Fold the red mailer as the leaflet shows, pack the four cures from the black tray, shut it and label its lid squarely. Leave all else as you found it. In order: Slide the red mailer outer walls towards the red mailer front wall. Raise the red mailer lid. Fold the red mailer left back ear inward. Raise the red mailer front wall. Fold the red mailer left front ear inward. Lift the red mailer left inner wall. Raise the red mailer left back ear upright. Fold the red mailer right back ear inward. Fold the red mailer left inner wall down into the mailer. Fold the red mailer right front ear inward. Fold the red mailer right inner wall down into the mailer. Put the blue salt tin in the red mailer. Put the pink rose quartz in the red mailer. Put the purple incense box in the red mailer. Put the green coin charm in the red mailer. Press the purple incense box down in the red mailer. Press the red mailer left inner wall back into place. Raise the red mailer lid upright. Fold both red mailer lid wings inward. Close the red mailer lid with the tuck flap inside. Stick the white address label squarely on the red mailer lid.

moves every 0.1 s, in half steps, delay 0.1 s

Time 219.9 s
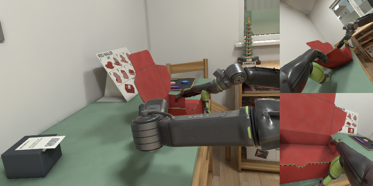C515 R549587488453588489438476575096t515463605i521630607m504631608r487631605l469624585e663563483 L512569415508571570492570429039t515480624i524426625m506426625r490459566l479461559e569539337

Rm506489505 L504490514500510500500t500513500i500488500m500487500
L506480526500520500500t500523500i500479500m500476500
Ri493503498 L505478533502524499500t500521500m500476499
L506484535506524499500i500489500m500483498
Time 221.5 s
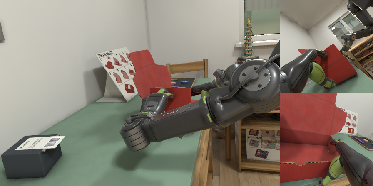C515 R549587488453588489438476575096t515463605i521630607m504631608r487631605l469624585e663563483 L519567438531555577480583448086t515504624i524403626m506404625r490459566l479461559e560537364

Rt499500499 L521488539489500505500
L520488542489500505500
Ri492502496 L520490542489500505500m500497501
L519494540489500505500m500496501
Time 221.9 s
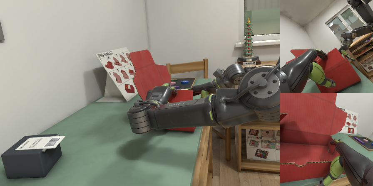C515 R549587488453588489438476575096t514463605i521629607m504631608r487631605l469624585e663563483 L522565446529562573477578442085t515504624i524403626m506404625r490459566l479461559e562539362

Rm506488505 L512496525493500503500m500497500
Rt501500499
hold
Ri492504496
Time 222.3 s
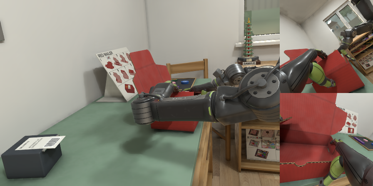C515 R549587488453588489438476575096t514464605i521628607m504631608r487631605l469624585e663563483 L524565449528565571476576440087t515504624i524403626m506402625r490459566l479461559e562539362

hold
Rt502499499i492505497 L503500501t500493500i500505500m500505500
L501504502496502502500t500486500i500511500m500512500
L500508500495504503500t500487500i500511500m500512500
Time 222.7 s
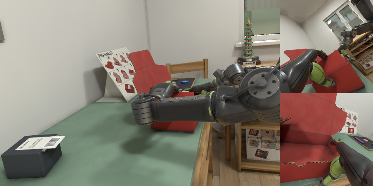C515 R549587488453588489438476575096t515463605i521630607m504631608r487631605l469624585e663563483 L524566449528565570476576439076t515498624i524408626m506406625r490459566l479461559e562539363

Rt501499498i492503496 L500508500493502503500t500500501i500511500m500503500
L500508500493500503500t500493501i499502501m500503500
L500508500493500503500t501480499i499507500m500510499r500500498l500499498
Rt501498498 L499508498493500503500t501468496i499513500m500517498r500500497l501500497
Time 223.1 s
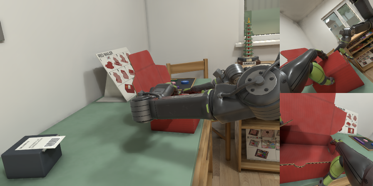C515 R549587488454588490438476574096t515464605i521630607m504631608r487631605l469624585e662563483 L523567449528569567474573436071t515493625i524411626m506404626r490459565l479461559e561538363

L499508498493500503500t502468495i499515499m500520497r500500497l501499497
L501506502493500503500t502472494i499516498m500517497r500500497l501499497
L503504507493500503500i499513498m500511499r500500497
L503502507495500503500t501488498i500509499m500507500r500500497l500500498
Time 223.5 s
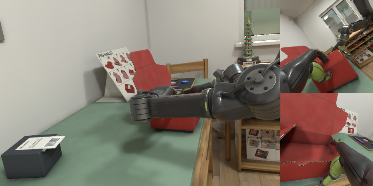C515 R549587488453588489438476575096t515463605i521630607m504631608r487631605l469624585e663563483 L522569447526573563472568432032t515473623i523427625m506426623r490459561l479460555e560537362

Rm507487506 L503500507495502503500t500495500i500503500m500501501r500499498l500499498
L503502505495502503500t500501501i500498501m500497502l500499500
L504504505495500503500m500497501r500499500l500500501
L504506503493500503500t500496499i500502500m500501500
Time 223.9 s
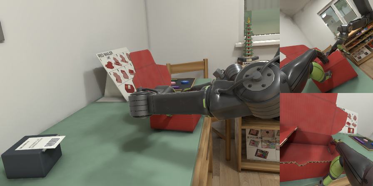C515 R549587488453588489438476575096t515463605i521630607m504631608r487631605l469624585e663563483 L522569447525576560471565430034t515475624i523427625m506426624r490459559l479459554e559536361

L501504502493500503500m500503500
L501504502493500503500t500496500m500502501r500500499l500500499
L500504500493500503500t500498500i500502500e503502501
L500504500495500503500t500499500m500500501r500500501l501500500
